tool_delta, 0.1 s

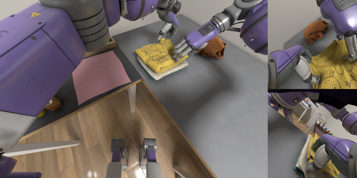R 225 297 321, -18 98 7, -91 -13 -40, 52, tips 15 14 125, 21 82 125, 4 79 125, -12 79 122. L 156 298 442, -16 98 -9, -83 -18 -53, 58, tips 16 -8 124, 21 -83 124, 4 -80 125, -13 -79 122. Base. Head 0 62. Camera 362, 0 88 47, 100 0 0

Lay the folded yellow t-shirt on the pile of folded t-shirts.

R499498499502500501498t500500500i500498501m500500500r500501500 L500498499502500500498t500499500i500503501m500501500r500500500 B500500500
